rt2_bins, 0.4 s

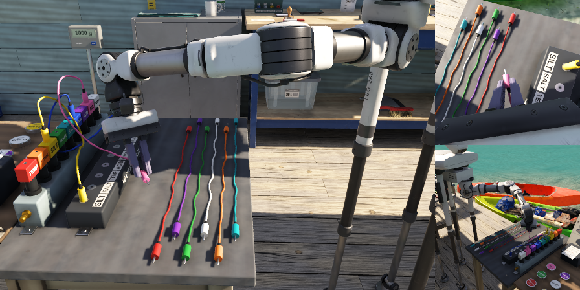R 815 -1 64, -9 45 -89, 98 22 1, 13. Base. Camera 862 699 479, -26 -85 -46, -95 30 -1

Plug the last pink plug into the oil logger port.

0 114 103 151 64 113 178 239 128 128 128
